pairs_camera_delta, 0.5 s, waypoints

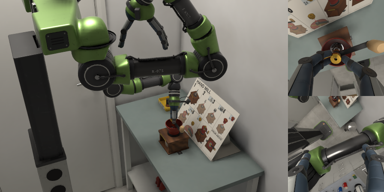R -3 -171 1155, 8 82 56, 98 3 -19, 126, tips 0 -75 146, 12 74 147, -12 74 147. L 162 123 1914, 4 81 58, -7 59 -81, 24, tips 0 22 145, 12 -19 146, -12 -19 147. Base. Camera 2103, -4 -84 -54

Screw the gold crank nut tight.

R: position x=+0 y=+0 z=+0 | L: position x=+1 y=+0 z=+0 rotation rx=-2.4 ry=-59.0 rz=-38.0 grip=+2 thumb thumb_x=+0 thumb_y=+0 thumb_z=+0 index index_x=+0 index_y=-1 index_z=+0 middle middle_x=+0 middle_y=+0 middle_z=+0 | base forward=+0 left=+0 turn_left=+0.0
